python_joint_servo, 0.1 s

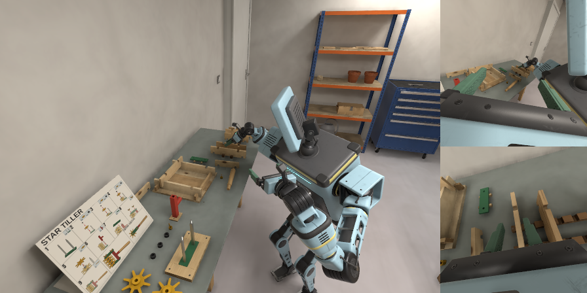R joints -20 26 90 136 -122 81 20, 178 -661 114, 52 -55 -66, -73 -68 0, 40. L joints 100 28 -23 102 -56 72 -26, 453 69 407, -18 -98 -7, -98 19 -3, 110. Torso joints 341. Base. Camera 976 642 927, -43 -76 -48, -87 50 -1
right.servo_j([-0.348, 0.446, 1.574, 2.376, -2.126, 1.406, 0.341])
right.gripper.move(0.040)
left.servo_j([1.748, 0.483, -0.406, 1.780, -0.976, 1.254, -0.461])
left.gripper.move(0.110)
torso.move(0.341)
base.move(0.000, 0.000, 0.000)

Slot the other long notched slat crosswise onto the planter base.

right.servo_j([-0.342, 0.410, 1.546, 2.377, -2.157, 1.379, 0.323])
